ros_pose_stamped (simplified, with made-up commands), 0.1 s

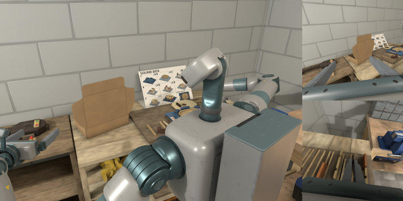R 441 -737 62, -18 -68 -71, -97 24 0, 7. L 511 433 289, 77 -61 -17, -62 -79 3, 128. Base. Camera -312 508 737, 73 -55 -41, -61 -79 -2
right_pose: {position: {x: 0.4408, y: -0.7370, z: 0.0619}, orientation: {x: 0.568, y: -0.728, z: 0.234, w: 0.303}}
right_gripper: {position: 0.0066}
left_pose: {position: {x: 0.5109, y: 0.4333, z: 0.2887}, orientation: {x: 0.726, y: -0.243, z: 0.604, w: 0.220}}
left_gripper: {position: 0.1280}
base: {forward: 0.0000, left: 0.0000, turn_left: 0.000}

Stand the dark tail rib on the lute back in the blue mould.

right_pose: {position: {x: 0.4410, y: -0.7366, z: 0.0817}, orientation: {x: 0.572, y: -0.726, z: 0.235, w: 0.302}}
right_gripper: {position: 0.0000}
left_pose: {position: {x: 0.5109, y: 0.4332, z: 0.2888}, orientation: {x: 0.726, y: -0.242, z: 0.604, w: 0.220}}
base: {forward: 0.0000, left: -0.0001, turn_left: 0.000}
